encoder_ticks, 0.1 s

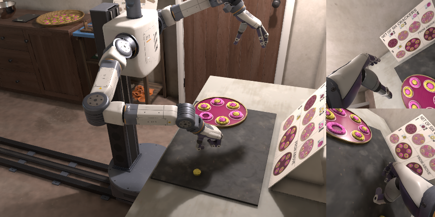R joints 41 73 -46 96 95 -54 -32, 530 -383 52, 0 0 -100, 73 69 0, 25, tips 16 19 106, 16 75 108, 6 43 74, -10 40 67, -21 39 60. L joints 113 14 -85 82 76 -90 68, 599 -15 356, 0 0 -100, -100 0 0, 96, tips 15 12 123, 21 -106 124, 4 -106 125, -13 -107 122, -28 -104 102. Torso joints 641. Base. Camera 781 -1352 894, -35 76 -54, 92 38 -6
2514,2881,1522,3142,3134,1429,1687,25,16,19,106,16,75,108,6,43,74,-10,40,67,-21,39,60,3329,2207,1083,2981,2912,1028,2817,96,15,12,123,21,-106,124,4,-106,125,-13,-107,122,-28,-104,102,641,0,0,2048

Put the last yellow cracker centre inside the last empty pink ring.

2489,2916,1527,3059,3240,1424,1538,26,16,18,107,16,75,108,6,43,73,-10,40,66,-21,39,60,3328,2206,1083,2981,2911,1028,2816,96,15,12,123,21,-106,124,4,-106,125,-13,-107,122,-28,-104,102,641,0,0,2048
